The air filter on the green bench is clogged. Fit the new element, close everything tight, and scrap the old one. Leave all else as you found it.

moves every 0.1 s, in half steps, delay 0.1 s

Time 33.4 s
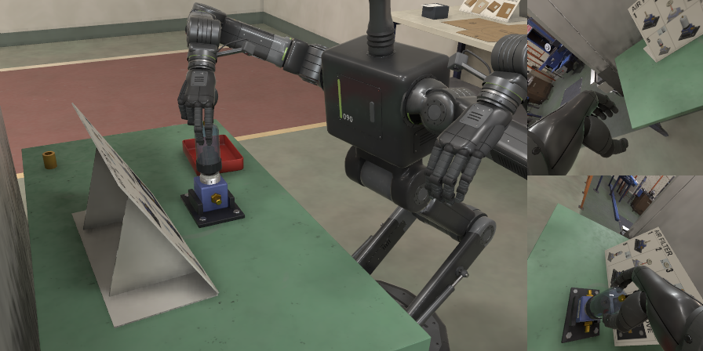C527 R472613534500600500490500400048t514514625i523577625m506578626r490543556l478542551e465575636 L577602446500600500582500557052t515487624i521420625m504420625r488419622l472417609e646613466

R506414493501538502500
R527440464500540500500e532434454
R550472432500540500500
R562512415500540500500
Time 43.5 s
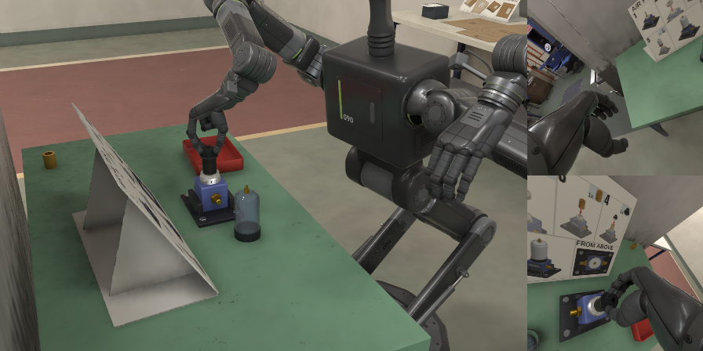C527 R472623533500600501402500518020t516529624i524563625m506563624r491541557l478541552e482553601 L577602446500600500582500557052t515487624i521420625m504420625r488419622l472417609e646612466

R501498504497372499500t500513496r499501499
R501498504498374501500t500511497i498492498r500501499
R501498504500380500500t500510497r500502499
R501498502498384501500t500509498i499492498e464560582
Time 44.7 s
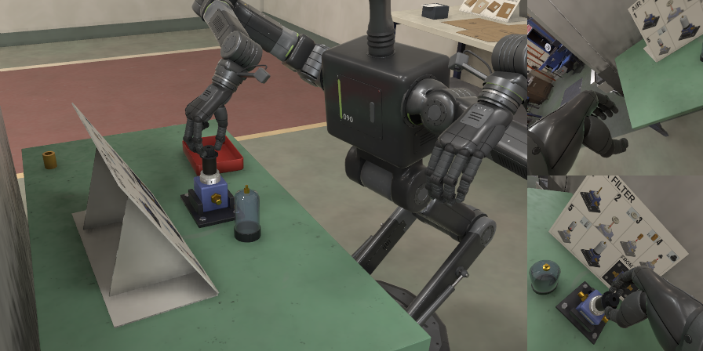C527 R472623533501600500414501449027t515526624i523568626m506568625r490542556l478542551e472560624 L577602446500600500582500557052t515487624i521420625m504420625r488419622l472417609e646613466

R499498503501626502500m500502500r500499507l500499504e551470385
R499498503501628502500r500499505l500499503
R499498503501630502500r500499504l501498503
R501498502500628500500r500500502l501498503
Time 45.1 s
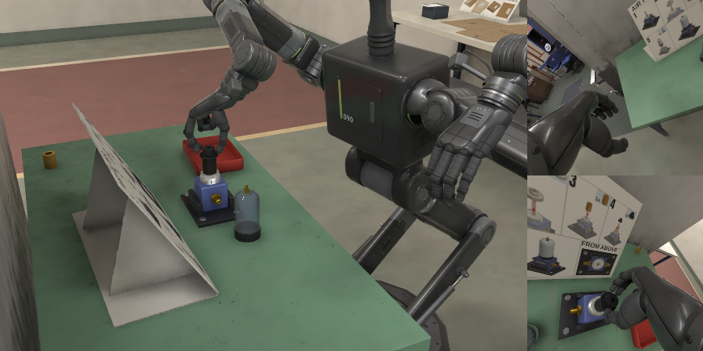C527 R472623533500600500404500529034t515522624i524571625m506571625r490540563l478540555e481553604 L577602446500600500582500557052t515487624i521420625m504420625r488419622l472417609e646612466

R501498504500628500500r500500502e528528415
R501498504502628499500
R501498502502626499500t500504500i500497500m500497500r500500501l500501502
R501500502500626500500t500505500i500496500m500496500e512534451
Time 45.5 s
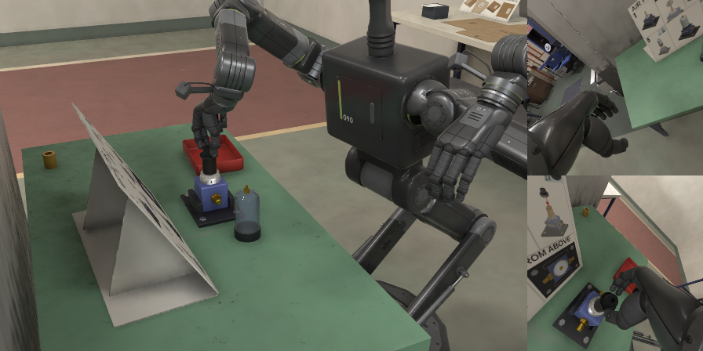C527 R472623534500600500459500591034t515522624i524571625m506571625r490540565l479538558e486558588 L577602446500600500582500557052t515487624i521420625m504420625r488419622l472417609e646612466

R500500504500612500500m500496500e518516463
R500496504500570500500t500504500i500496500m500496500
Rt500499500i500496500m500496500
hold
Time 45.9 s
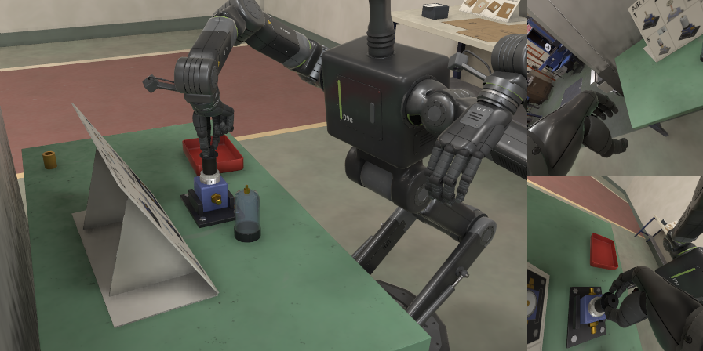C527 R472623533500600501518500598026t515526624i524567625m506566625r490540566l479539560e488562580 L577602446500600500582500557052t515487624i521420625m504420625r488419622l472417609e646612466

Rt500505499i499500500m500499500
R501500502498498501500t501515496i499496499m500496498r500500498l500500498
R501500502500466500500t502525492i499492497m500491496r500500497l501500497e496500506
R501498504500422500500t503527491i499489497m500490496e488494519
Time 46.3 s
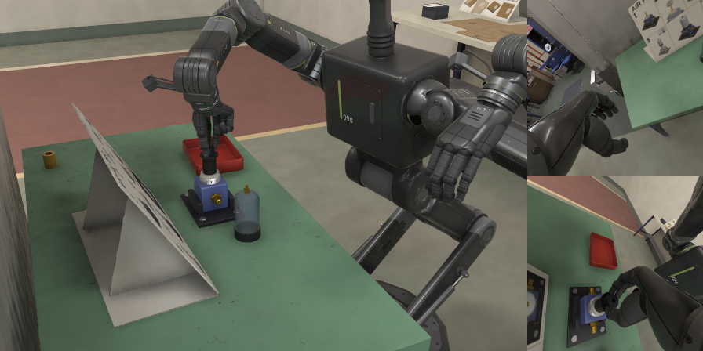C527 R472623533500600500519500598021t515528624i523564625m506564624r490540565l478539559e488562580 L577602446500600500582500557052t515487624i521420625m504420625r488419622l472417609e646612466

R501498504500388500500m500489496r500500497l501501497
R501498504498376501500t502524492r500500497
R500498504500374500500t501522493i499490497m499490496l500500498
R500498504500374500500t500519493i499491497m499491496r500500497l500500498e486462567
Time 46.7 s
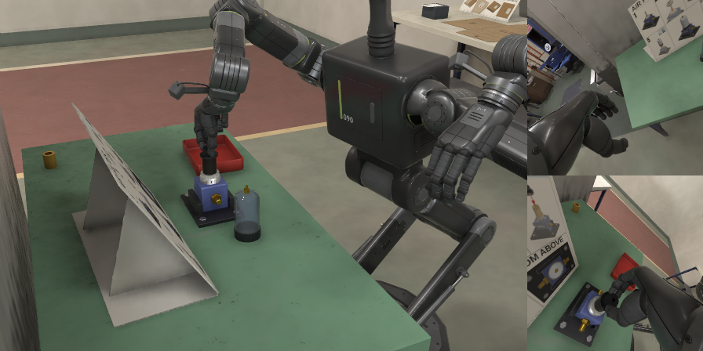C527 R472623533500600500450500587019t516529624i524564625m507563625r490540561l479540555e486559586 L577602446500600500582500557052t515487624i521420625m504420625r488419622l472417609e646612466

R500498504500374500500t500517495i499493498m499493497l500500498
R500498504500374500500t500516495i499494498m500494498r500501497l500501498
R500498504500374500500t500515496l500501498
R500498504500374500500t499514496i499495498m500495498e458510605
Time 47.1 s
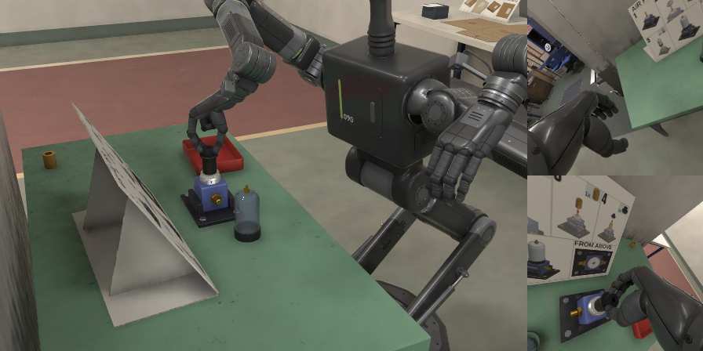C527 R472623533500600501402500521019t516529624i524564625m506563625r490540558l479540553e482553601 L577602446500600500582500557052t515487624i521420625m504420625r488419622l472417609e646612466

R501498504498374501500r500501499l500501499
R501498504497374499500l500501499
R500498504499378498500i499494499m500494498r499501499e457552603
R500498504500384500500t500516495i499492498m500492497r499501499
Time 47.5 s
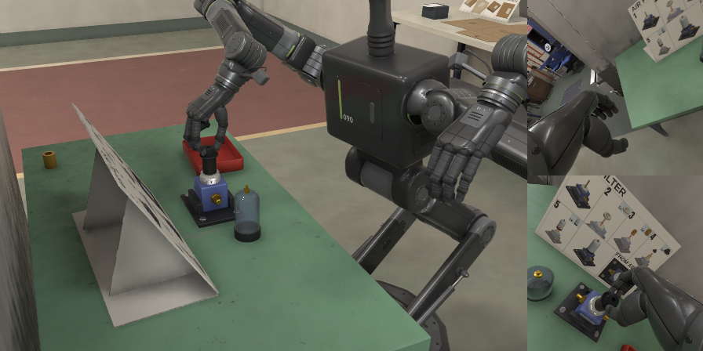C527 R472623533500600501419500442020t516530624i524565625m506564625r490541557l478542551e473558621 L577602446500600500582500557052t515487624i521420625m504420625r488419622l472417609e646612466

R499498503498406501500t500509498i499495499m500495499r500501500
R499498503497444499500t500501500i500499500m500499500r501500500
R499498503497494499500t500499500i500501500m500501500
R501498502499548498500t499499500i500502500m500502500
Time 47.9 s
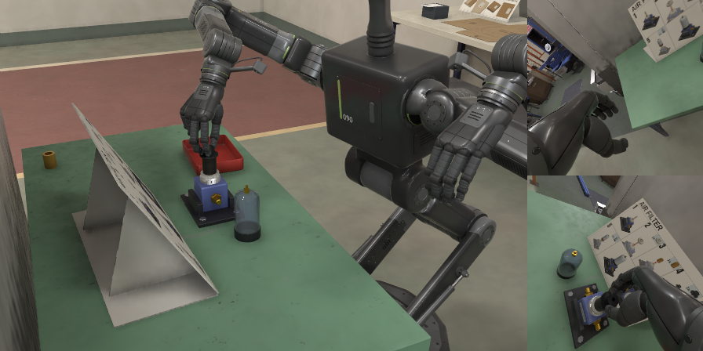C527 R472623533500600500459500409021t516529624i524565625m506564625r491542556l478542551e468567633 L577602446500600500582500557052t515487624i521420625m504420625r488419622l472417609e646613466

R501500502500586500500t499498500i500502500m500503500e528446445
R501498502500610500500t500497500i500503500m500503500
R501498502500622500500t500496500i500503500m500504500
R501498502500628500500t500496500r499499502l500499502e550452388
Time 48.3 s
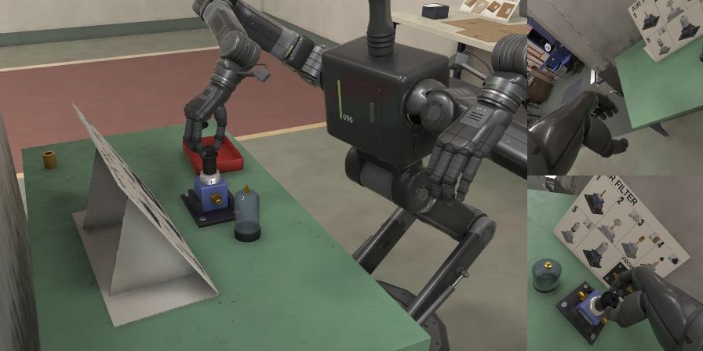C527 R472623533500600500416501445027t515526624i524568625m506568625r491542556l478542551e472560625 L577602446500600500582500557052t515487624i521420625m504420625r488419622l472417609e646613466

R499498503501626502500i500502500r500497503l501497503
R499498503501626502500m500501500r499499506l500498505
R499498503501628502500l500499503
R501498504502630499500r500500503l500500502e538512402
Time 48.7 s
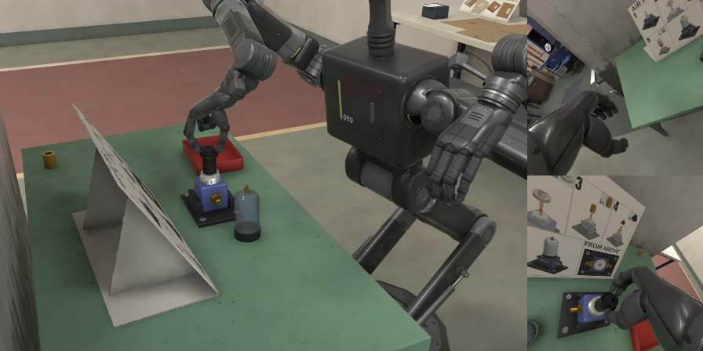C527 R472623533500600499403500525033t515523624i524570625m506571625r490540561l478539555e480553605 L577602446500600500582500557052t515487624i521420625m504420625r488419622l472417609e646613466

R501498504502628499500i500501500r500500502l501500502
R501498502500628500500r500500502
R501500502500626500500t500503500i500497500m500497500r500500503l501500503
R501500502500626500500t500505500i500495500m500495500e512536451
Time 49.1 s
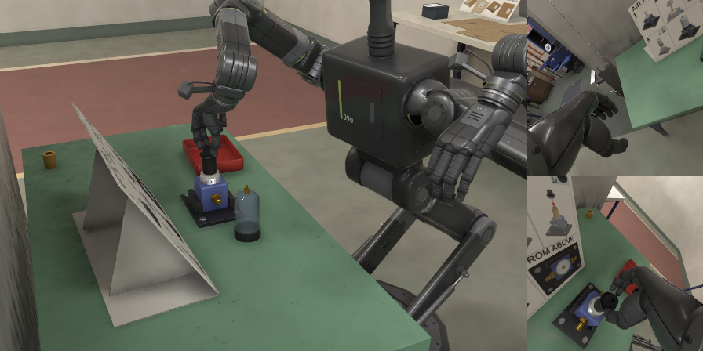C527 R472623533500600500455500589033t515523624i524571625m506571625r490540564l479539557e486557588 L577602446500600500582500557052t515487624i521420625m504420625r488419622l472417609e646612466

R501498504500618500500l500500502e517520460
R501496502500580500500t500504500i500495500m500495500
Rt500502500i499499500m500499500
Rt501511497i499496499m500496498r500501498l500500499
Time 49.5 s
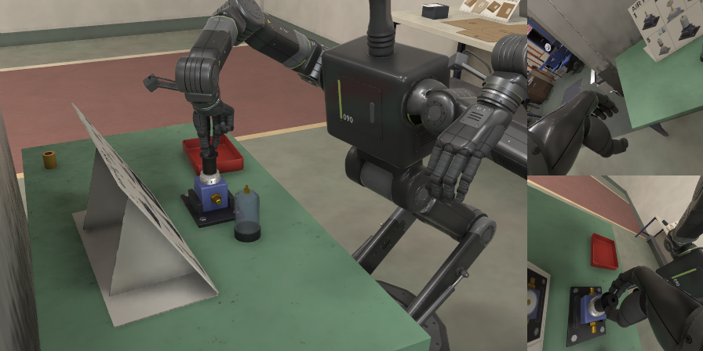C527 R472623533500600500519500598023t515527624i524565625m506565625r490540566l479539560e488562581 L577602446500600500582500557052t515487624i521420625m504420625r488419622l472417609e646612466

Rt502521493i498492497m500492496r500500497l500500497
Rt502523492i499490497m500491496l501500497
R502498506500476500500t502523492i499489497m500490496r500500497
R500498506500432500500r500500497l501501498e493492515
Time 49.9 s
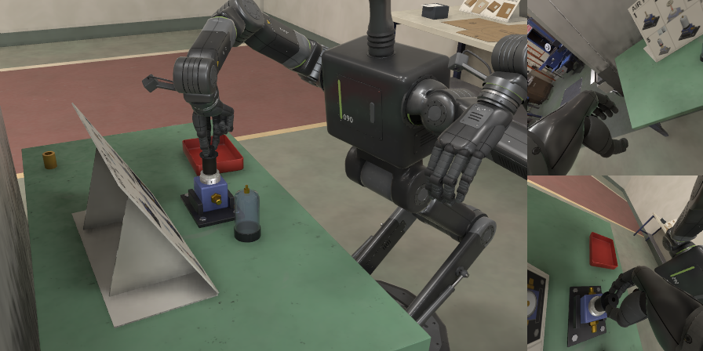C527 R472623533500600500519500598019t515530624i524564625m506564624r490540563l479539557e488563580 L577602446500600500582500557052t515487624i521420625m504420625r488419622l472417609e646612466

R500498506500392500500l501500498
R500498504500374500500t502521493i498491497m500491497r500500497l500500498
R500498504500372500500t502520494i498492498m500492498l500500498
R500498504500374500500t501518495i499493498m500493498r500501497l500500498
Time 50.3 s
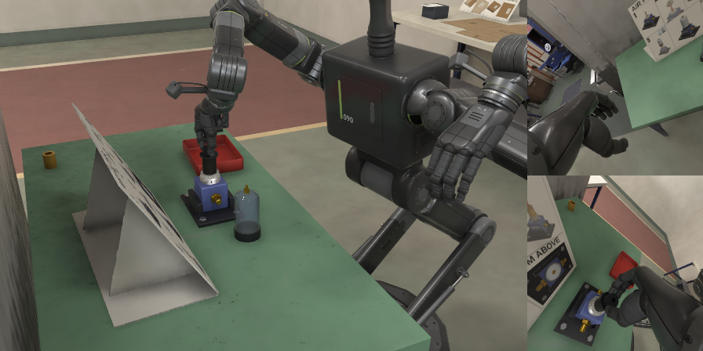C527 R472623533500600500454500589019t516529624i524563625m506563624r490540560l479539554e487559586 L577602446500600500582500557052t515487624i521420625m504420625r488419622l472417609e646612466

R500498504500374500500t501517495m499494498l500501498
R499498503500372500500t500515495i499494498m499495498l500501498e473478587
R499498503500372500500t500514496r499501499
R501498504498374501500t500513496i499495498m500496498r499501499l500501499
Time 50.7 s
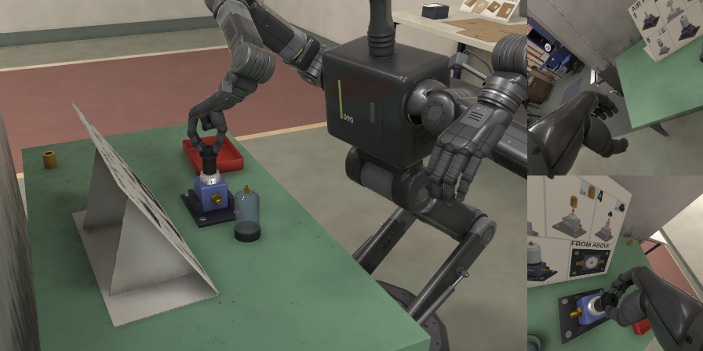C527 R472623533500600501403500526019t516529624i524564625m506563625r491541557l479540552e482554600 L577602446500600500582500557052t515487624i521420625m504420625r488419622l472417609e646612466

R501498504498372501500t500514496e453522614
R501498504498372501500t500515496i499493498m500495498r500501499l500501499
R501498502500374500500t500516495i499492498m500493498
R501498502498380501500t500518494i499491497m500492497r500502499
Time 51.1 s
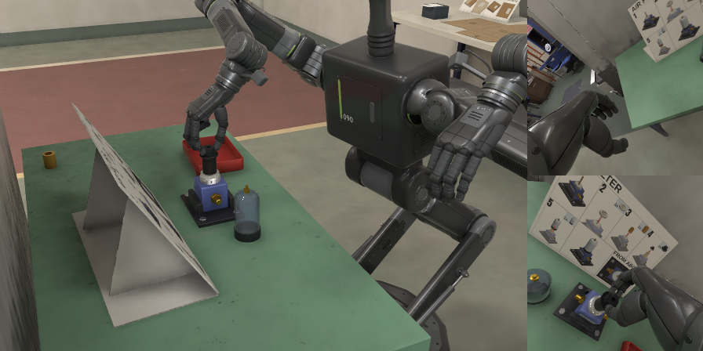C527 R472623534500600501416501446019t516530624i524565625m506564624r490542556l478542551e474557620 L577602446500600500582500557052t515487624i521420625m504420625r488419622l472417609e646612466

R501498502498398501500t500511496i499494498m500495498r500501500e469556571
R501498502498434501500t500502500i500499500m500499500r500499500
R501496502498480501500t500499500i500501500m500501500
R501498502497536499500t500499500i500502500m500502500
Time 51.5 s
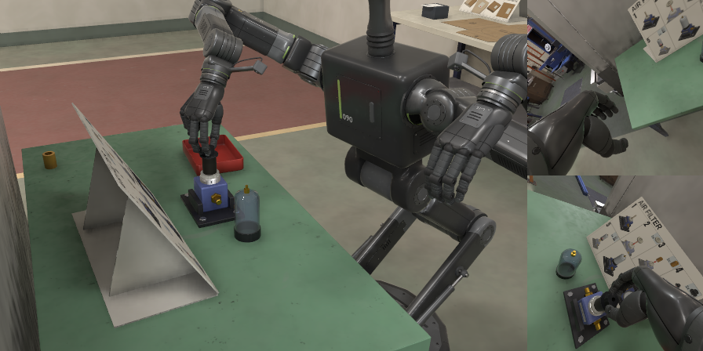C527 R472623533499600501456500410020t516529624i524565625m506564625r490543556l478542551e468567633 L577602446500600500582500557052t515487624i521420625m504420625r488419622l472417609e646613466

R501498504499580498500t500499500i500502500m500502500e526452454
R501498502500608500500t500498500i500503500m500502500
R501496502501620502500t501496500i500504500m500504500
R499496503501626502500i500503500e549448390
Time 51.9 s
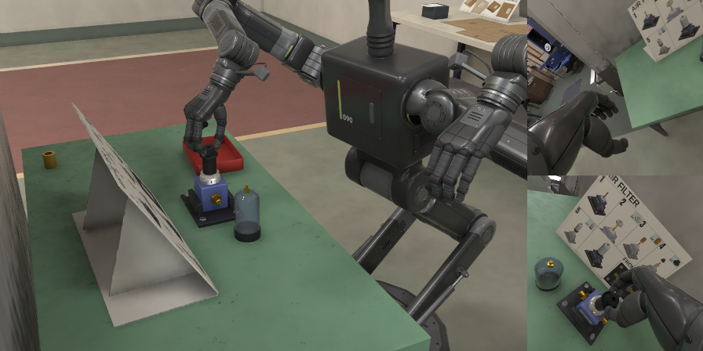C527 R472623534501600501425501434025t516527624i524567625m506567625r490542556l478542551e471560626 L577602446500600500582500557052t515487624i521420625m504420625r488419622l472417609e646613466

R499496503501628502500t500497500i500501500r500500503l500499503
R499498503501628502500t499498500i500501500m500502500r500499503
R501500502501626502500r500499507l501498506e545498392
R501500502500626500500l500499504
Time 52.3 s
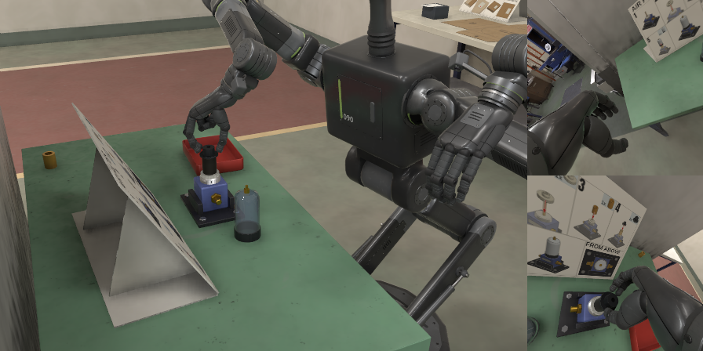C527 R472623533500600500402500522032t516523624i524570625m506571625r490541559l478541553e480553605 L577602446500600500582500557052t515487624i521420625m504420625r488419622l472417609e646612466

R501498502500626500500r500499504l500500503
R501498504502626499500r500500502l500500502
R501498504502626499500t500501500m500499500r500500503l501499503e516538434
R500498504502626499500t500504500i500497500m500496500
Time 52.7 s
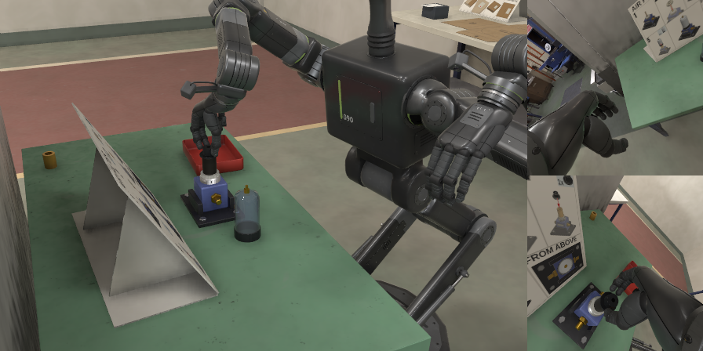C527 R472623533500600500442500582033t515523624i524571625m506571625r490540564l478540557e486557589 L577602446500600500582500557052t515487624i521420625m504420625r488419622l472417609e646612466

R501498502500622500500e518524457
R501498502500588500500t499504500i500497500m500496500
R501496502t499500500i500497500m500496500
R501496504500510500500t500498500i500497500m500496500e507498495
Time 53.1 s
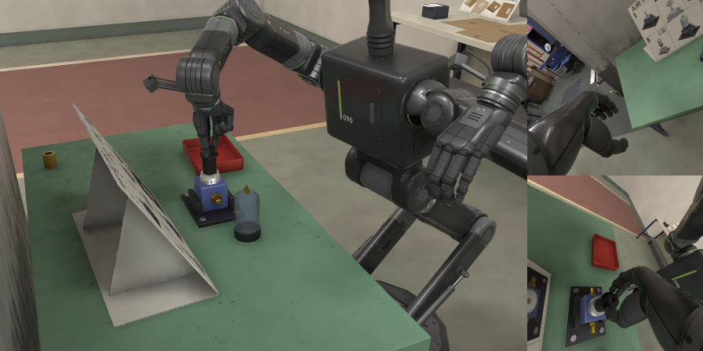C527 R472622533500600500518500598026t515527624i524568625m506567625r490540566l479539560e488562581 L577602446500600500582500557052t515487624i521420625m504420625r488419622l472417609e646613466

Ri500497500
Ri500497500
Rt501509499i499498500m500497499r500500499l500500499
Rt502521494i499493498m500491496r500500497l500500498
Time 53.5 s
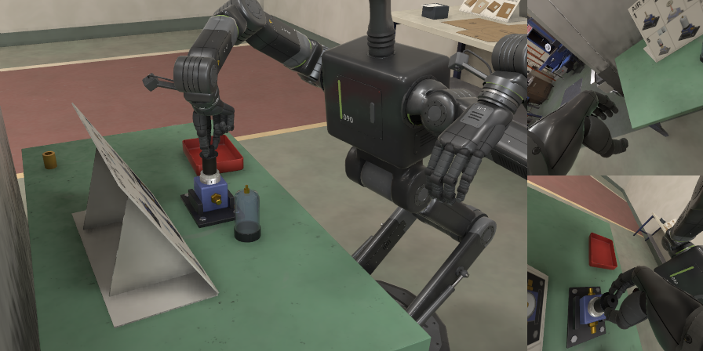C527 R472622533500600500520500598025t515524624i524564625m506564625r490540566l479539560e489562580 L577602446500600500582500557052t515487624i521420625m504420625r488419622l472417609e646612466

Rt503531489i498488496m500486494l501500497
R501500504500482500500t503527490m500487494r500500497e498500505
R500498506500440500500t502525491i498487496m499487495r500500497l501501497e487498516
R500498504500400500500t502523492i498488496m499488495r500500497
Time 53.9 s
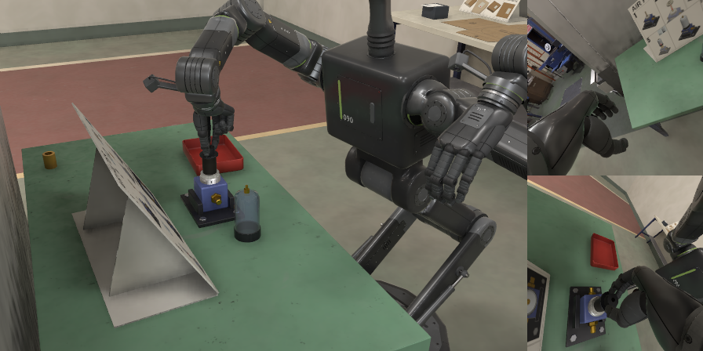C527 R472623533500600500513500599019t516529624i523563625m506562624r490540563l479539557e489562580 L577602446500600500582500557052t515487624i521420625m504420625r488419622l472417609e646612466

R500498504500380500500t501522493i499490497m500489496r500500497l500500498
R500498504500374500500t501519494i499492498m501492497r500500497l500500498
R499498503500374500500t500517495i499493498m500493497l500500498
R499498503500376500500t500515496i499494498m500494498r500501497l500501498
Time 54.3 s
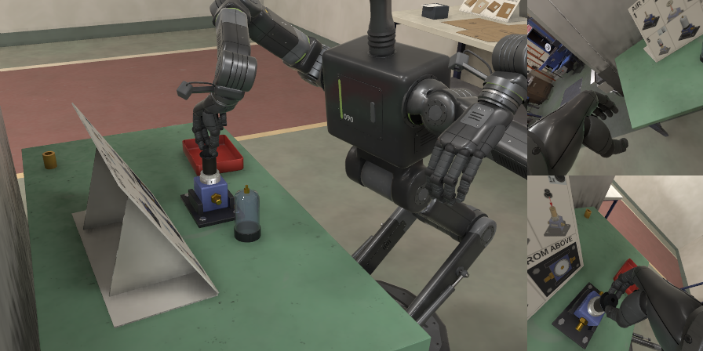C527 R472622533500600500439500579019t516529624i524563625m506562625r490540559l479540554e487557588 L577602446500600500582500557052t515487624i521420625m504420625r488419622l472417609e646612466

R501498502499374498500t500513497i499495499l500501498e472478585
R501498502499376498500t500512497m500494498
R501498502500376500500i499496499r499501499l500501499
R501500504498376501500t500511497m500494498e455520608
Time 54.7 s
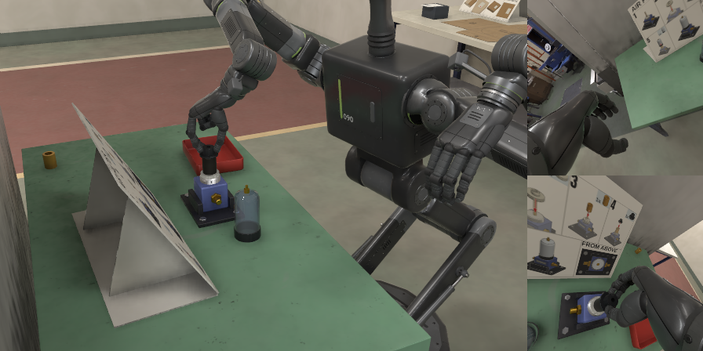C527 R472622533500600500400500509020t516528624i524564625m506563625r491541557l479541552e481553604 L577602446500600500582500557052t515487624i521420625m504420625r488419622l472417609e646612466

R501500504500374500500t500510497m500495498r499501499l500501499
R501500504499376498500r500502499
R501500504499382498500t499511497i499494498m500494497
R501498504497396499500t499509498i499495499m500495498r500501500e469558571
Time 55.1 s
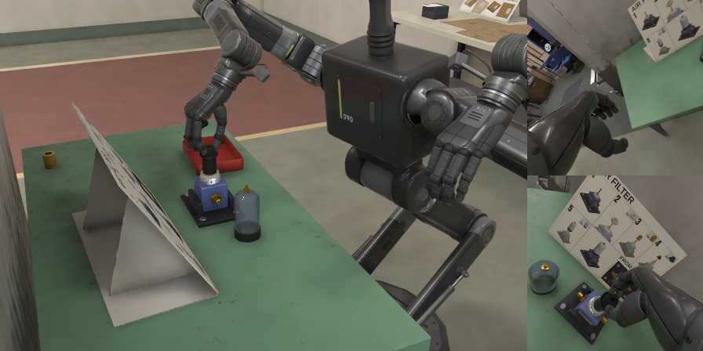C527 R472622533500600501426500432020t516529624i523564625m506563625r490542556l478542551e472559624 L577602446500600500582500557052t515487624i521420625m504420625r488419622l472417609e646613466

R501498502498430501500t500503500i500498500m500498500r500499500
R501498502500472500500t500499500i500501500m500500501
R503500503501528497500t500499500i500501500m500501500
R501500504501574497500t500498500i500502500m500502500
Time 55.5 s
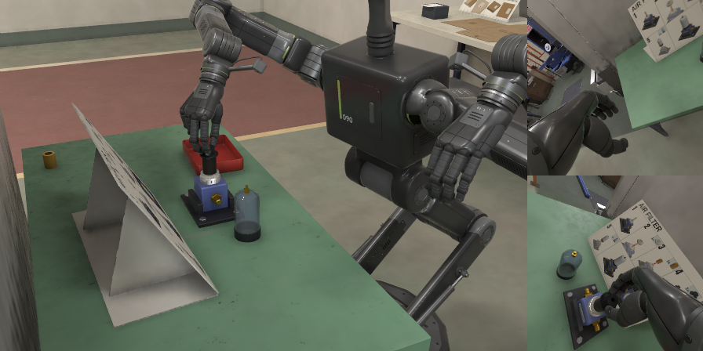C527 R472622533499600500457500410022t516527624i524565625m506564626r490542556l478542551e468567634 L577602446500600500582500557052t515487624i521420625m504420625r488419622l472417609e646613466

R503500501500604500500t500498500i500503500m500502499
R499498503500618500500t500495500i500505500m500506499r500499502l500499501e544438405
R499498503500626500500t500496500m500506499r500499504l500499503
R497498503501630502500m500505500r500499507l501498506
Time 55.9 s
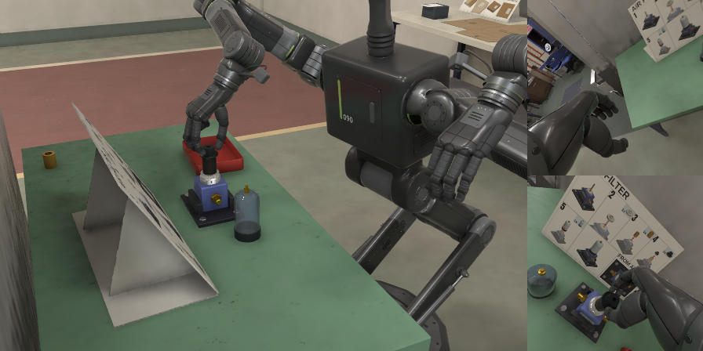C527 R472623533501600500411501455030t516524624i524570625m506569625r490541557l478541551e473558622 L577602446500600500582500557052t515487624i521420625m504420625r488419622l472417609e646613466

R499498503501630502500m500501500l500500504e552476382
R499498503501630502500r500500504l500500502
R501496504501628502500r500500502l500500502
R501498504502628499500r500500502
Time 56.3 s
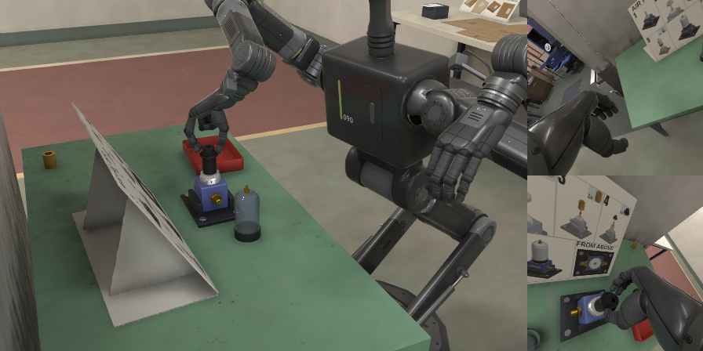C527 R472623533500600499407500538034t516522624i524571626m506572625r490541563l478540556e482553602 L577602446500600500582500557052t515487624i521420625m504420625r488419622l472417609e646613466

R501498504502628499500t499500500r500500502e526530420
R499498503502626499500i500499500r500500502l501499503
R501498502501624502500t500504500i500495500m500496500
R501500504500626500500e512530453
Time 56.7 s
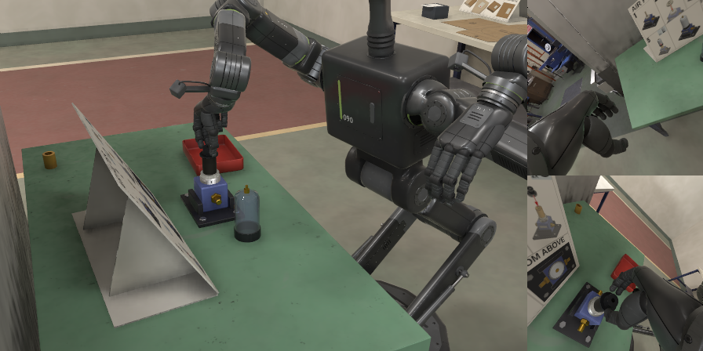C527 R472622533500600500466500594034t515522624i524571625m506572625r490540566l479539559e487558587 L577602446500600500582500557052t515487624i521420625m504420625r488419622l472417609e646612466

R501498504500598500500t500504500i500494500m500496500e518512468
R499494503500552500500t500504500i500495500m500496500
Rt500504500m500496500
Rt500501500i500499500m500501500
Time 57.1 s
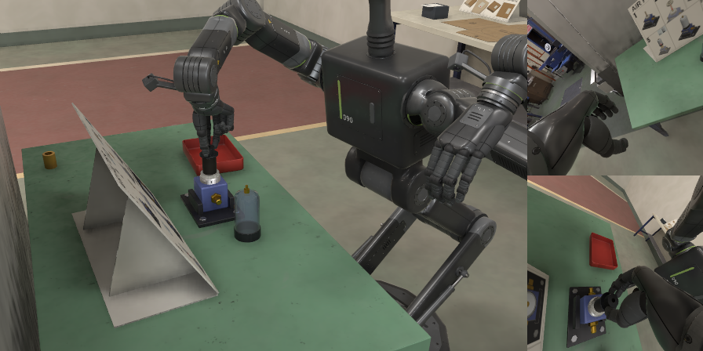C527 R472622533500600500520500598024t515526624i524564626m506566625r490540566l479539560e489562580 L577602446500600500582500557052t515487624i521420625m504420625r488419622l472417609e646612466

Rt501509498i499495498m500498499r500500498l500500498
R501500504500490500500t501516495i499491497m500495497r500500497l500500497
R501500504500450500500t501517495m500493498l501500497e490500512
R501498504500406500500t501517495i499491497r500500497l501501497
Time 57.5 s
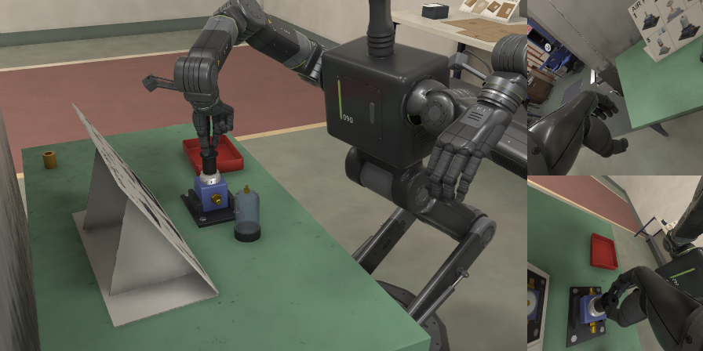C527 R472623533500600500516500599020t515528624i524563625m506564624r490540564l479539558e489562580 L577602446500600500582500557052t515487624i521420625m504420625r488419622l472417609e646612466

R501498504500380500500t501518494i498490497m500494498r500500497
R501496504500374500500t502520494i498489497m500493498l500500498
R501498504500372500500r500500497l500500498
R501498504500372500500t501519494l500500498
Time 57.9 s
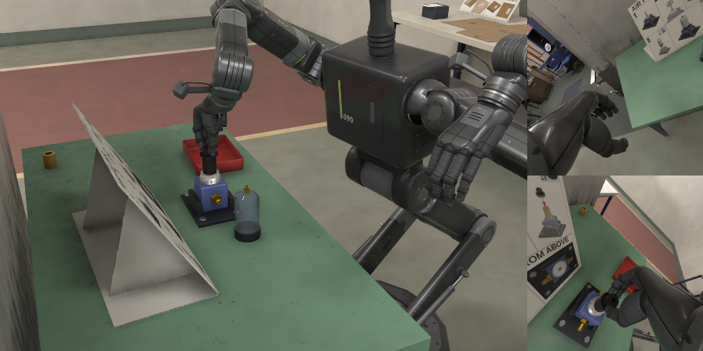C527 R472622533500600500443500582019t516529624i524563625m506563624r490540561l479540555e487557587 L577602446500600500582500557052t515487624i521420625m504420625r488419622l472417609e646612466

R501498504500372500500t501518495i498490497m500494498r500501497l500501498
R501498504500372500500t500516495i498491497m500495498r500501497l500501498e466486594
R501498504500372500500t500514496i498492497m500496498
R501498504499372498500t500513497i499492498r499501498l500501499
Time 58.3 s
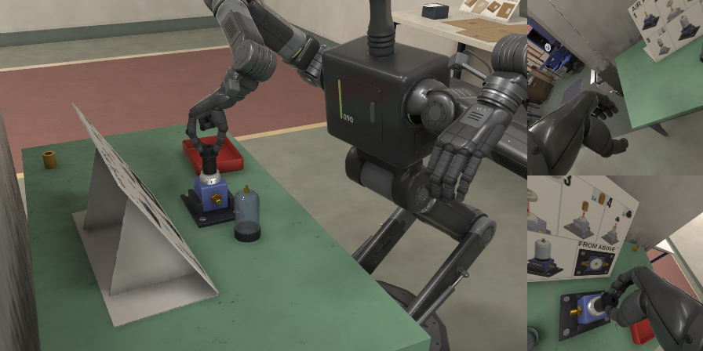C527 R472622533500600501401500513020t516529624i524563625m507563624r490541558l479541552e482553602 L577602446500600500582500557052t515487624i521420625m504420625r488419622l472417609e646612466

R501498504499374498500i499492498m499497499l500501499e451534614
R501498504498374501500r499501499
R501498504498378501500r500502499
R501498504498388501500t500510497i499493498m500497499r500501500
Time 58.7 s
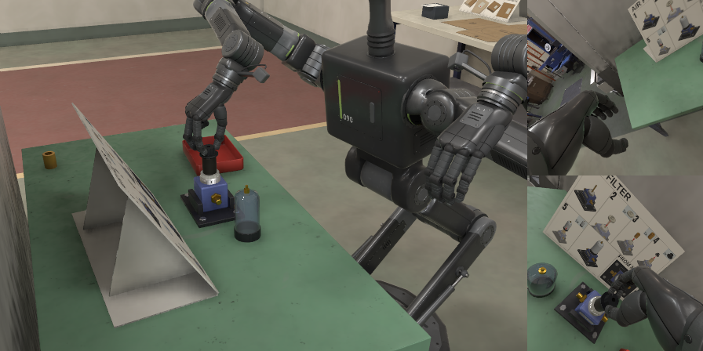C527 R472622533500600501423500436020t516529624i524563626m506564624r490542556l478542551e473558623 L577602446500600500582500557052t515487624i521420625m504420625r488419622l472417609e646613466

R500498504498420501500t500504499i499497499m500498499e478544551
R499498503498460501500t500499500i500501500m501500500r500499500
R501498502500516500500t500499500m500501500r500499500
R501498504499564498500t500498500i500501500m500502500
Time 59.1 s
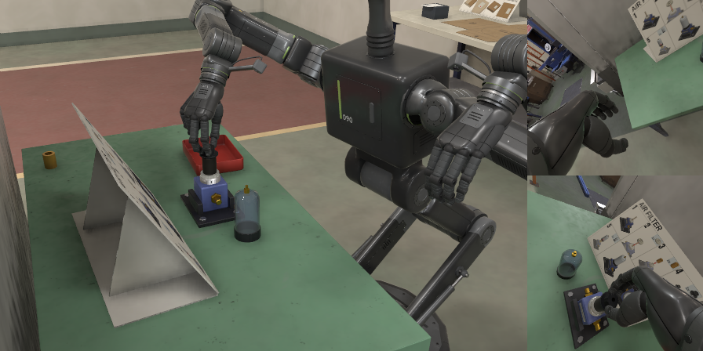C527 R472622533500600500458500409022t516528624i524565626m506565625r490542556l478542551e468567633 L577602446500600500582500557052t515487624i521420625m504420625r488419622l472417609e646613466

R501498504500598500500t500498500i500502500m500503500
R501498502500616500500t500496500i500505500m500505500l500500501e541438410
R500498500499624503500t500496500i499507499m500506500r500499502l500499501
R499498503499626503500t499497500i499505499m500503500r500499506l501498505
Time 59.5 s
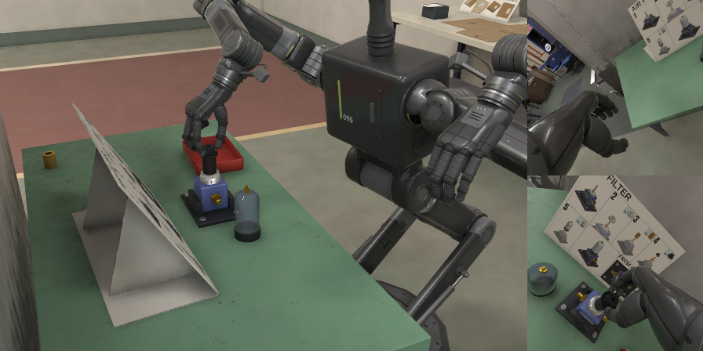C527 R472622533501600500412501453029t516525624i525568626m506569625r490542556l478542551e473559623 L577602446500600500582500557052t515487624i521420625m504420625r488419622l472417609e646613466

R499498503501628502500i499502500r500499505l500499503e551474385
R499498503502626499500l501498504
R501498502502626499500i500499500m500500501r500500502l501498503
R503498503500626500500r500500502e534518408
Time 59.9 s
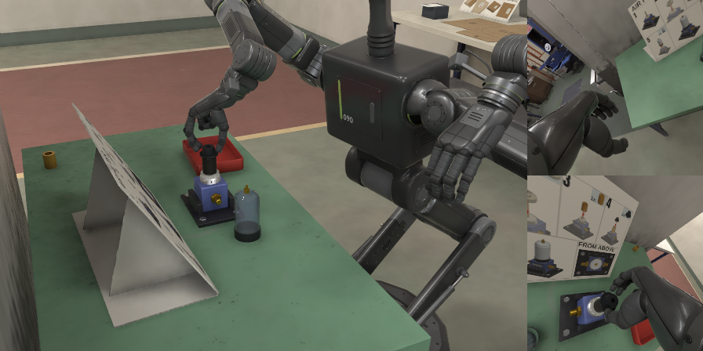C527 R472622533500600500406500534034t515523624i523572626m506571625r490540562l478539556e482553603 L577602446500600500582500557052t515487624i521420625m504420625r488419622l472417609e646613466

R503498503500626500500r500500502l500500502
R501498502500626500500r500500502
R499500503500626500500t500505500i500496500m500495500r500500503l500501502e509542443
R499500503500626500500m500494500e513532450
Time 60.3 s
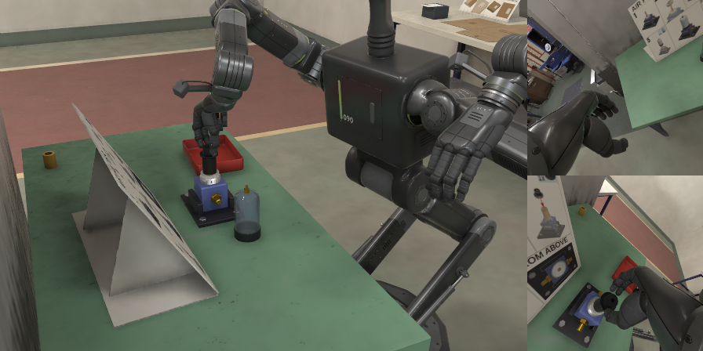C527 R472622533500600500453500588034t515523624i524571625m506572626r490540564l479538558e487558587 L577602446500600500582500557052t515487624i521420625m504420625r488419622l472417609e646612466

R501498504500604500500t500505500i500496500m500494500e518514463
R503498501500560500500t500502500i500496500m500495500
R501496504t500499500i500496500
Rt501505499i500499500m500498499
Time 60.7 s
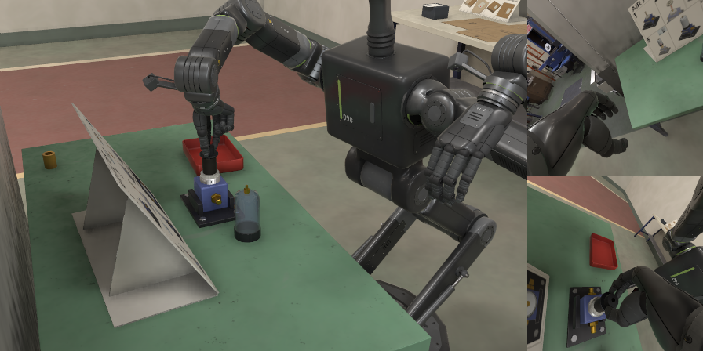C527 R472622533500600500519500598024t515527625i524566625m506565626r490540566l479539560e489562580 L577602446500600500582500557052t515487624i521420625m504420625r488419622l472417609e646612466

Rt501515496i499496498m500494497r500500497l500500498
R501498502500494500500t502524492i499492497m500491495l501500497
R501500504500458500500t502522493m500492496r500500497e493500509
R500498504500414500500i499492498m500491496r500500497l501501497e488490526
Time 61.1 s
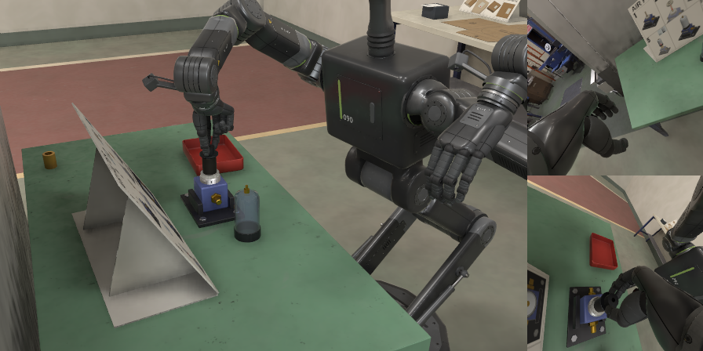C527 R472622533500600501517499599019t515529624i523564624m506563625r490540564l479539558e489562580 L577602446500600500582500557052t515487624i521420625m504420625r488419622l472417609e646612466

R500498504499384498500i499491498m500490497r500500497
R500496504500374500500i499492498r500500497l500500498
R500498504500372500500m499491497r500500497l500500498
R500498504500376500500t501519494i499494498m499492497l500500498e485464569
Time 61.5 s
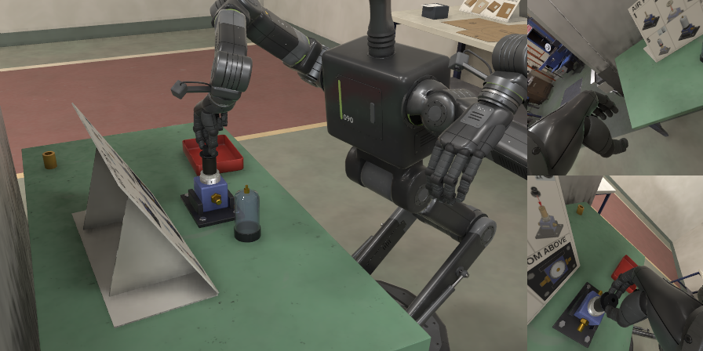C527 R472622533500600500446500584019t515529624i524563625m507563625r490540560l479540555e487558587 L577602446500600500582500557052t515487624i521420625m504420625r488419622l472417609e646612466

R499498503500374500500t501517495m500493497r500501497l500501498
R501498504500376500500t500516496i499495499m500494498l500501498
R501498504497376499500t500515496
R501498504499374498500t500514496i499495499r499501499l500501499e455512608
